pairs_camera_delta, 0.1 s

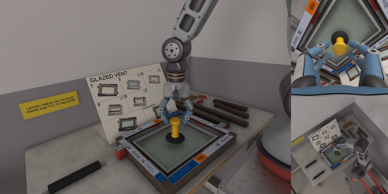R 115 79 605, 6 92 38, -98 -1 18, 48, tips 19 -32 146, 18 32 146, -18 32 146, -18 -33 147. Base. Camera 429, -6 -93 -37

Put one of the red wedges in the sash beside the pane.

position x=-1 y=-23 z=-9 rotation rx=+0.0 ry=+0.0 rz=-0.1 thumb thumb_x=-1 thumb_y=+0 thumb_z=+0 index index_x=+0 index_y=+0 index_z=+0 middle middle_x=+0 middle_y=+0 middle_z=+0 ring ring_x=+0 ring_y=+0 ring_z=+0 | base forward=+0 left=+0 turn_left=+0.0
